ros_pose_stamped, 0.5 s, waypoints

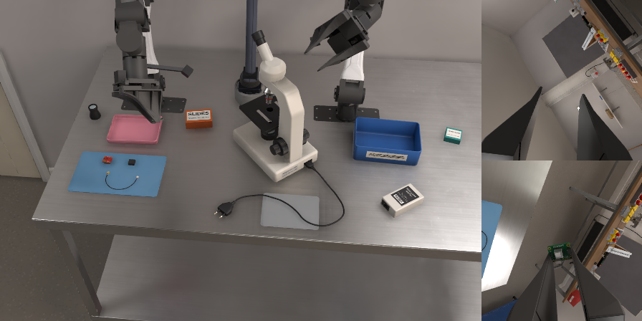R 381 -196 248, 72 12 -68, 50 59 63, 24. L 309 177 393, 85 -53 -3, 38 64 -67, 47. Camera 1343 130 1176, -67 -8 -74, -10 99 -2
right_pose: {position: {x: 0.3808, y: -0.1956, z: 0.2478}, orientation: {x: 0.390, y: 0.831, z: 0.225, w: 0.328}}
right_gripper: {position: 0.0240}
left_pose: {position: {x: 0.3091, y: 0.1775, z: 0.3934}, orientation: {x: -0.061, y: 0.716, z: -0.418, w: 0.556}}
left_gripper: {position: 0.0472}

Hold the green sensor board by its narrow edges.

right_pose: {position: {x: 0.3586, y: -0.1622, z: 0.3652}, orientation: {x: 0.514, y: 0.674, z: 0.419, w: 0.328}}
right_gripper: {position: 0.0221}
left_pose: {position: {x: 0.3233, y: 0.0698, z: 0.4273}, orientation: {x: -0.140, y: 0.716, z: -0.600, w: 0.330}}
left_gripper: {position: 0.0432}
